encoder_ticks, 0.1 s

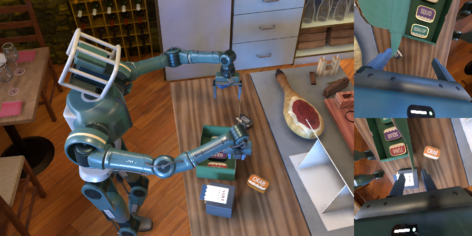R joints 83 7 -52 41 70 -101 -60, 625 -87 1121, -1 26 -97, 100 -1 -1, 44. L joints 82 41 -63 69 84 -102 -64, 570 284 1119, 2 -16 -99, -100 1 -2, 106. Torso joints 490. Base. Camera 591 -1075 2381, -14 68 -72, 99 14 -7
2994,2130,1458,2513,2842,897,1363,44,2979,2511,1331,2829,3000,882,1317,106,490,0,0,2048

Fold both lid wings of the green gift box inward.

2995,2130,1458,2513,2841,897,1363,44,3015,2440,1335,2625,2994,886,1195,106,490,0,0,2048
